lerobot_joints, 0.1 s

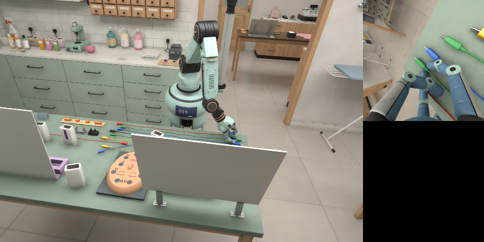R joints -20 36 123 95 35 20, 354 304 18, 1 64 -76, -1 -76 -64, 24, tips 0 29 102, 14 8 146, -13 8 147. Torso joints 284. Base. Camera 1378 95 755, -84 -8 -54, -12 99 4
{"j1.pos": -20.4, "j2.pos": 36.3, "j3.pos": 123.5, "j4.pos": 94.5, "j5.pos": 34.6, "j6.pos": 20.5, "grip.pos": 17, "thumb_x.pos": 0.0, "thumb_y.pos": 28.6, "thumb_z.pos": 102.1, "index_x.pos": 14.3, "index_y.pos": 8.4, "index_z.pos": 146.0, "middle_x.pos": -13.4, "middle_y.pos": 7.7, "middle_z.pos": 146.5, "t1.pos": 284.4, "forward.pos": 0.0, "left.pos": 0.0, "turn_left.pos": 0.0}

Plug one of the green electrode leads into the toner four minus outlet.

{"j1.pos": -20.4, "j2.pos": 36.7, "j3.pos": 123.3, "j4.pos": 94.7, "j5.pos": 34.5, "j6.pos": 20.2, "grip.pos": 4, "thumb_x.pos": 0.0, "thumb_y.pos": 28.6, "thumb_z.pos": 102.2, "index_x.pos": -2.2, "index_y.pos": -1.6, "index_z.pos": 136.5, "middle_x.pos": 5.1, "middle_y.pos": -2.8, "middle_z.pos": 134.5, "t1.pos": 284.2, "forward.pos": 0.0, "left.pos": 0.0, "turn_left.pos": 0.0}
